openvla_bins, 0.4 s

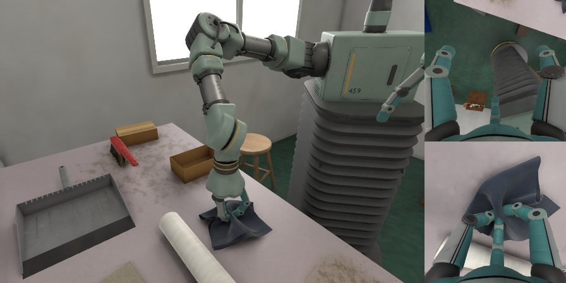R 34 195 633, 1 89 46, 61 36 -71, 5, tips 0 -2 145, 20 11 142, 4 7 144. L 411 -45 453, 3 89 46, -98 -6 17, 142, tips 0 82 147, 71 -41 147, -71 -41 147. Camera 480, -2 -89 -46

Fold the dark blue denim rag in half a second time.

129 99 114 129 128 126 61 128 130 127 127 127 126 129 127 128 128 128 128 128 128 128 255 128 128 128 128 128 128 128 128 128
